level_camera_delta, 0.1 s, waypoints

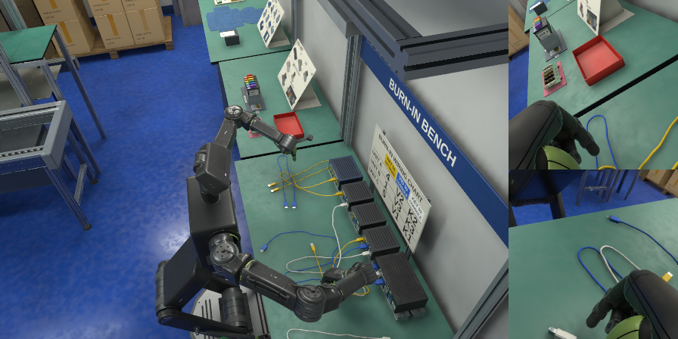R 172 1449 753, -22 96 -19, -65 0 76, 7, tips 16 31 123, 16 62 124, 7 43 74, -10 40 65, -21 39 59. L 85 1326 1412, 16 99 4, 18 1 -98, 11, tips 15 -28 125, 15 -66 125, 6 -43 74, -10 -40 66, -21 -39 60. Base. Camera 1498, -6 70 71, 100 8 0

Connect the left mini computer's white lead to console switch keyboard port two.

R490515495482500520497t499498501i499502501m500500501r500500501l500500501 L500501501500500500499t500501499i500500500m500500500r500500499l500500500 B500500501
